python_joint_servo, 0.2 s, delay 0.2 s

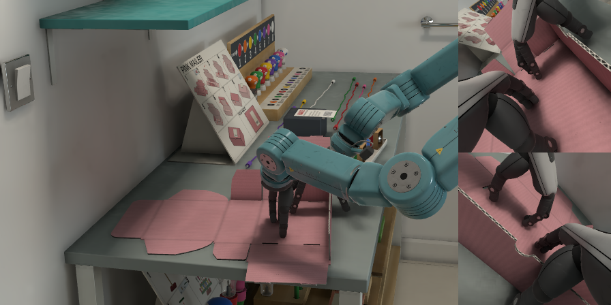R joints 55 21 -77 104 19 -85 73, 463 -37 20, -5 -1 -100, 100 6 -5, 96, tips 15 -11 123, 21 106 124, 4 107 125. L joints 50 16 -45 71 64 -68 -45, 536 58 17, 1 0 -100, -26 97 -1, 62, tips 15 -8 124, 21 -84 125, 4 -84 125. Torso joints 322. Base. Camera 331 1531 653, 20 -93 -30, -98 -20 -3
right.servo_j([0.958, 0.365, -1.336, 1.810, 0.337, -1.489, 1.266])
right.gripper.move(0.096)
right.move_thumb(0.015, -0.011, 0.123)
right.move_index(0.021, 0.106, 0.124)
right.move_middle(0.004, 0.107, 0.125)
left.servo_j([0.880, 0.276, -0.778, 1.239, 1.124, -1.195, -0.788])
left.gripper.move(0.062)
left.move_thumb(0.015, -0.008, 0.124)
left.move_index(0.021, -0.084, 0.125)
left.move_middle(0.004, -0.084, 0.125)
torso.move(0.322)
base.move(0.000, 0.000, 0.000)

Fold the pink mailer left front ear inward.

right.servo_j([0.947, 0.356, -1.330, 1.779, 0.380, -1.487, 1.247])
right.move_thumb(0.014, -0.011, 0.124)
right.move_index(0.022, 0.106, 0.125)
left.servo_j([0.873, 0.271, -0.780, 1.209, 1.129, -1.187, -0.812])
left.gripper.move(0.067)
left.move_thumb(0.015, -0.005, 0.124)
left.move_middle(0.004, -0.089, 0.126)
